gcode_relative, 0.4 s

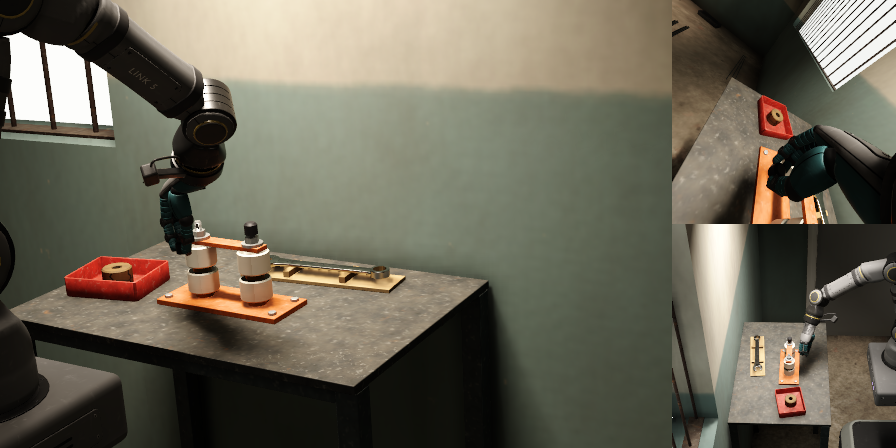R 436 19 906, 0 0 -100, 52 85 0, 12, tips 13 27 104, 20 53 105, 5 52 105. Base. Camera -609 -860 1319, 82 50 -28, 51 -86 -6

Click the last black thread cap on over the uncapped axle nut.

G91 G1 X51.7 Y21.3 Z19.3 A0.0 B0.2 C-23.3 S0.0
M100 (thumb) 0.0 1.0 0.1
M100 (index) 0.1 -1.0 -0.1
M100 (middle) 0.0 -1.0 -0.1
